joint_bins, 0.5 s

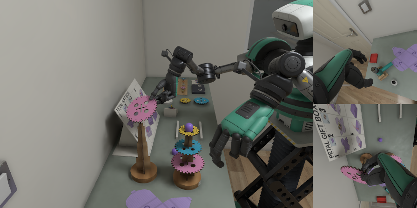R joints 66 29 -45 101 -131 102 20, 583 -105 336, 83 34 -44, -34 -33 -88, 0, tips 15 40 123, 23 55 124, 5 55 124, -10 43 56, -22 42 51. L joints 57 71 -21 114 63 -102 45, 459 379 407, 0 -1 -100, -93 -36 0, 59, tips 15 -10 124, 24 -84 126, 6 -84 126, -10 -40 66, -21 -39 60. Torso joints 325. Base. Camera 676 780 751, -11 -89 -44, -99 14 -3

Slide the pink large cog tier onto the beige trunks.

135 110 114 99 131 115 101 0 128 128 128 128 128 128 128 128 128 128 128 128 128 128 128 128 128 128 128 128 128 128 155 128 128 128 128 128 128 128 128 128 128 128 128 128 128 128 128 128 128 128
